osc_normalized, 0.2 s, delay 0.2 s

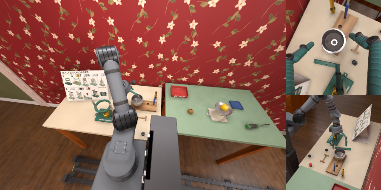R 120 -516 154, -33 -28 -90, -90 38 21, 128. Base. Camera -49 90 868, 9 -66 -74, -99 -14 0

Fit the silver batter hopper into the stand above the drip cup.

[-0.009, -0.007, -0.070, 0.000, 0.000, 0.000, -0.99, 0.000, 0.000, 0.000]
